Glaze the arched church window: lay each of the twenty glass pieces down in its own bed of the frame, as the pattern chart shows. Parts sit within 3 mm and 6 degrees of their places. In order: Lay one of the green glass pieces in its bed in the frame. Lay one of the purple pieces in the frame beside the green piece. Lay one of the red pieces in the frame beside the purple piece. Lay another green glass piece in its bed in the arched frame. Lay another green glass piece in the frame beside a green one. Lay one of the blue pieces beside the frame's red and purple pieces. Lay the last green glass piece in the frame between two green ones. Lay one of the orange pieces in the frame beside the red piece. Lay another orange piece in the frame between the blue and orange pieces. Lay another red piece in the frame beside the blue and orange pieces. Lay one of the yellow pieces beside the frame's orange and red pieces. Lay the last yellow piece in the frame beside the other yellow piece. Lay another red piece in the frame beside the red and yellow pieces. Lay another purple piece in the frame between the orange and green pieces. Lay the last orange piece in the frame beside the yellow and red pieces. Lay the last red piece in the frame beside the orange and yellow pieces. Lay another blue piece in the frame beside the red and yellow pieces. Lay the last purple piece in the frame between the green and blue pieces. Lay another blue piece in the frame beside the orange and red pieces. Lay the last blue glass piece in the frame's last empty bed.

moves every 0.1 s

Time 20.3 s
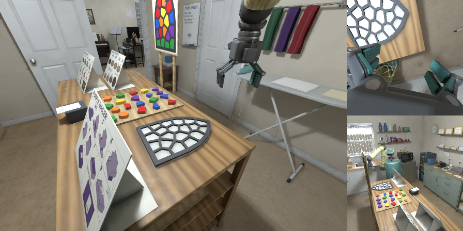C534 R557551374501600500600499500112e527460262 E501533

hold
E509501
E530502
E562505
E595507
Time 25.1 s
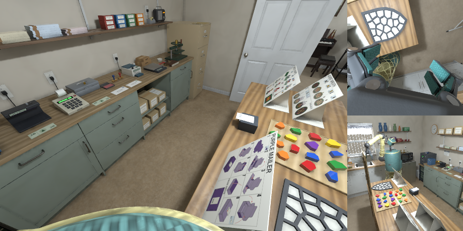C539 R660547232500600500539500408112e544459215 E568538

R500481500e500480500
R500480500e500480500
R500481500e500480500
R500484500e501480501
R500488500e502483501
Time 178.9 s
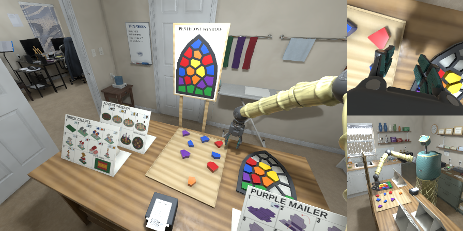C534 R595673424500600499585499448060e621537333 E500533

R465505536501526500500e460511528
R470507531501518500500e467514523
R477509523501508500500e477515517
R486511515
R493511508
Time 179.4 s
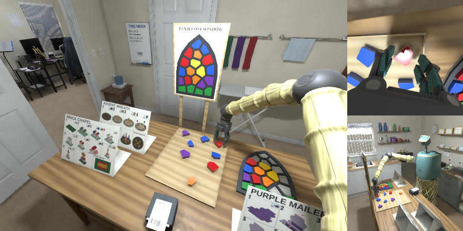C534 R582678437500600499572499430060e605544345 E500533

R497509502
R499506500
R500503499
R500501500
R500500500
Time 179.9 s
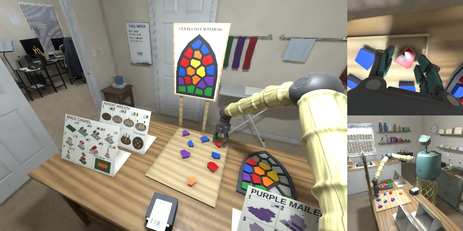C534 R581681438500600500572500430060e604547346 E500533

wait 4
R500500500
R501500499
hold
hold
hold
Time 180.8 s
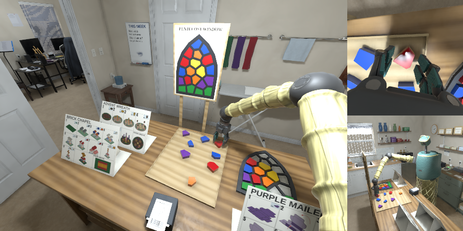C534 R582681437500600500572500431060e604547346 E500533

R499503500
R499507499
R499509499500501500500
R500509500
R500507500
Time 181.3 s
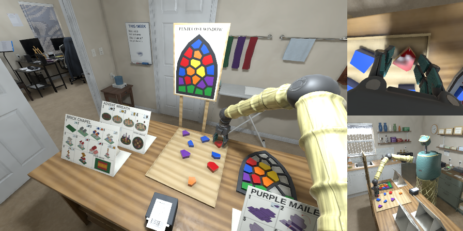C534 R582685437500600500571500430060e603549347 E500533

R499504499
hold
hold
R500500500500500500479
hold
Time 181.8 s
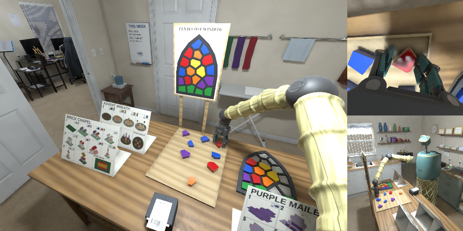C534 R581686437500600500571500430060e603550347 E500533

hold
hold
hold
hold
hold
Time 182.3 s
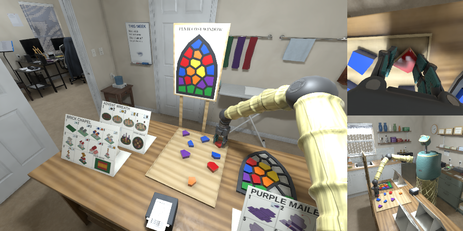C534 R582686437500600500571500430051e603550347 E500533

hold
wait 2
R499494499
R499488499
R500479499e504487494
R504473498e508484491
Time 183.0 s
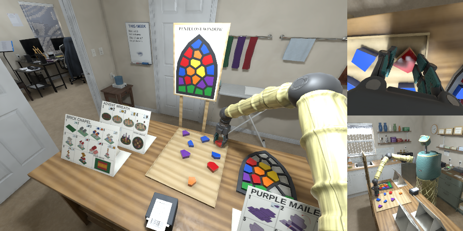C534 R582681437500600500571500430051e604546346 E500533

R516473491500498500500e516481486
R529477482500497500500e525480481
R540483476500496500500e533483476
R546488472499495500500e536487474
R548494470499494500500e537492474
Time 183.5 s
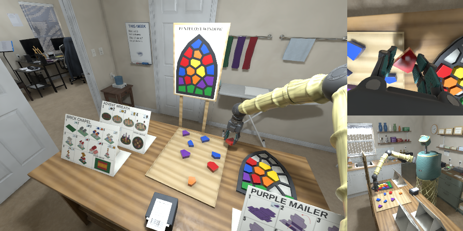C534 R598670427500600500576500435051e618536335 E500533

R550498470499494500500e537495473
R548502471499494500500e535498473
R546504472500495500500e533501474
R542506475500496500500e529503476
R536509477500497500500e524506481
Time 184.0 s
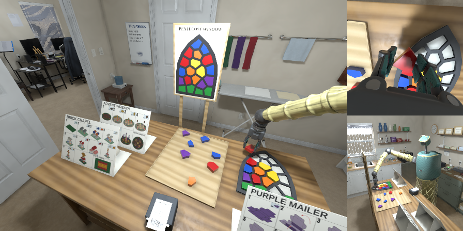C534 R625672412499600500582501443051e638536320 E500533

R526514484e515508490
R515516491e507509498
R506515496499500499500e502510503
R501512499
R499508500
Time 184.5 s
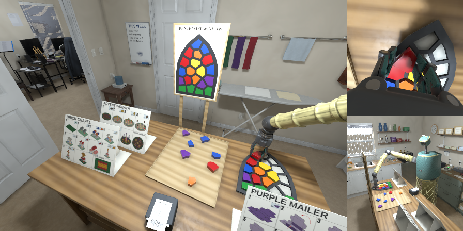C534 R634680407500600499583500444051e642541318 E500533

R499504500
R499502499
hold
hold
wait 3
R499499500
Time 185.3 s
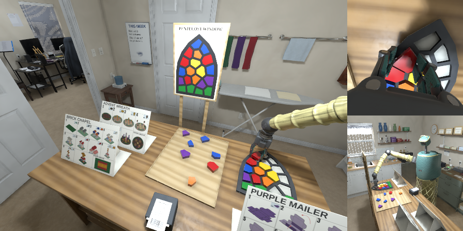C534 R634681407500600500583500444051e642541319 E500533

R498499500
hold
hold
hold
R500501499
R500503498
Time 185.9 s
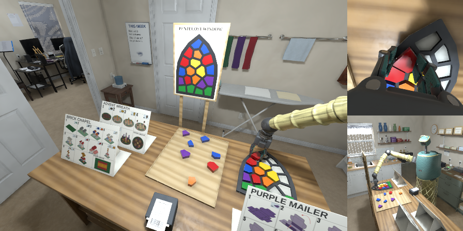C534 R633682407500600500583500444051e642542319 E500533

R500503498
R500502499
R499503500
R499504500
R499504500
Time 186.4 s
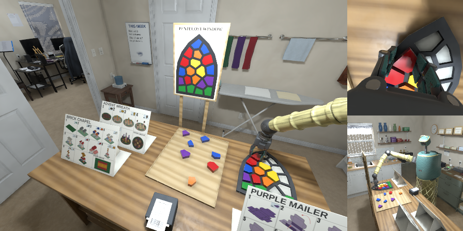C534 R634684407500600499583500444051e642543320 E500533

R499504500
R499502500
hold
hold
R500501499500500500510
R500501499500500500507
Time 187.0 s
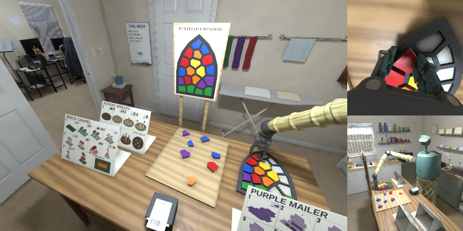C534 R634685407500600500583500444054e642544320 E500533

R499500500
hold
R499496500
R500491499
R497485500
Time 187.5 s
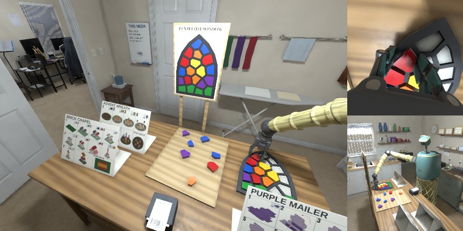C534 R634684407500600500583500444058e642543320 E500533

R493479503501501500500
R483477508500502500497e493487501
R470480514500503499500e484489510
R460484520500505499500
R453489523500507500500
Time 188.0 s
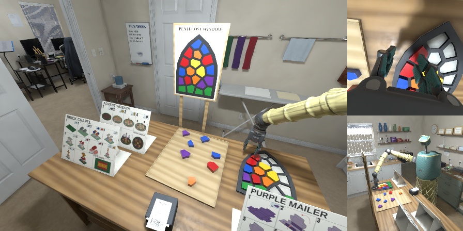C534 R621674413500600500580500440055e635536323 E500533

R449492525500508500500
R447495526500508500500e464499526
R447497526500509500500e465503525
R448499525500510500500
R448499525500510500500
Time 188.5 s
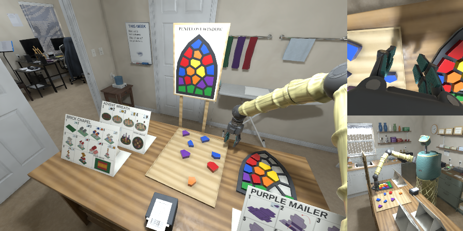C534 R593672426500600500568500427055e614535337 E500533

R447499526500510500500
R447499526501510500500e461509521
R447500526501510500500
R448500526500510501500
R448499525500510501500
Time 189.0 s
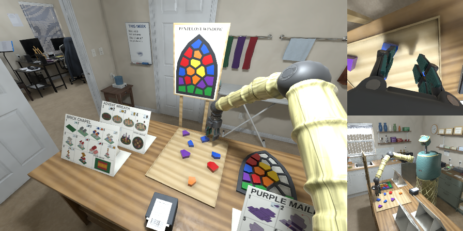C534 R563672441500600499553499415055e590540349 E500533

R448499526501510500500e459514515
R448500526501509500500e459519515
R448501526501508500500e458522514
R449503525501508500500e458524512
R451504524501507500500e459527511
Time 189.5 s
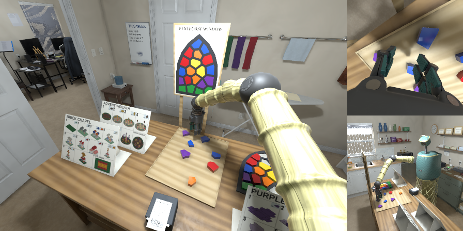C534 R534672455500600499538500407055e567551356 E500533

R455506522501505500500e462530509
R463508518501503500500e467529507
R471510514e475528505
R481510510
R492512505
